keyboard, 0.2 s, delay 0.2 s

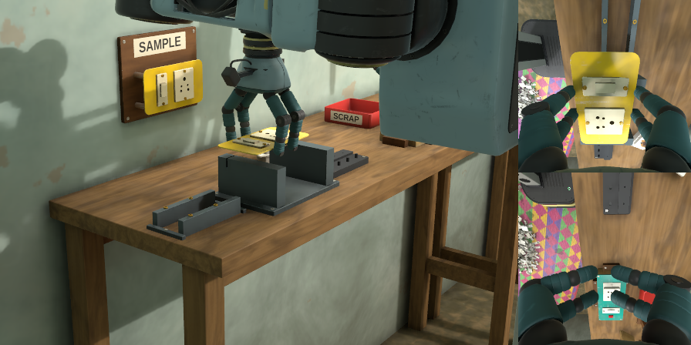R 261 292 1483, 0 100 0, -79 0 62, 14, tips 19 -15 109, 19 15 109, -19 15 109, -19 -15 110. L 5 330 1199, 0 100 0, -80 0 60, 75, tips 19 46 131, 19 -46 131, -19 -46 131, -19 46 131. Base. Camera 434, 0 31 95, 100 0 0

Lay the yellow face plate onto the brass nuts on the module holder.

R> x1 L> a33 f12 s29 x15
